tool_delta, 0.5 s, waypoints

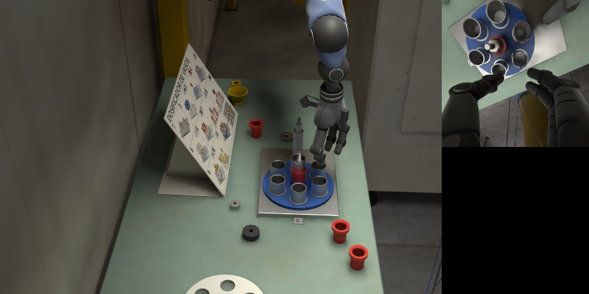R 256 1056 1373, 1 100 -1, 59 0 81, 45, tips 0 -35 177, 15 33 178, -15 33 178. Base. Camera 2009, -2 60 80, 100 3 0

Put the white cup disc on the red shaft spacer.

R499499500500500500499t500500500i500500500m500500500 B489590440
